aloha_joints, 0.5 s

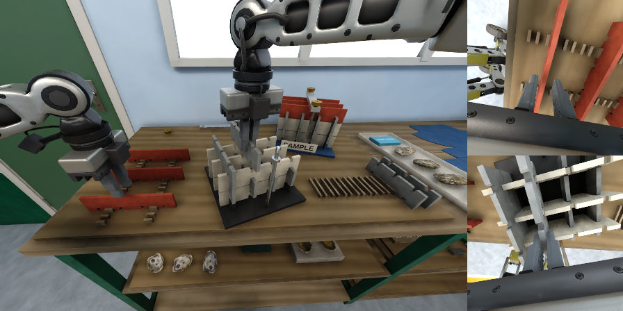R joints 125 4 -107 76 -53 86 36, 433 32 1026, 0 0 -100, 50 -87 0, 7. L joints 99 78 -84 125 100 -101 -30, 331 314 942, 0 0 -100, 98 22 0, 24. Torso joints 323. Base. Head 10 36. Camera 126 15 1212, 80 14 -58, 17 -99 0
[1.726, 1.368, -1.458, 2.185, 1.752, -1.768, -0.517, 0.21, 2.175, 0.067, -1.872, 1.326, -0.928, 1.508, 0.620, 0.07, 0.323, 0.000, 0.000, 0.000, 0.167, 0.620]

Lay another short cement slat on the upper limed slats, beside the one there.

[1.725, 1.367, -1.459, 2.184, 1.752, -1.767, -0.517, 0.21, 2.137, 0.072, -1.917, 1.380, -0.945, 1.426, 0.636, 0.00, 0.323, 0.000, 0.000, 0.000, 0.166, 0.620]
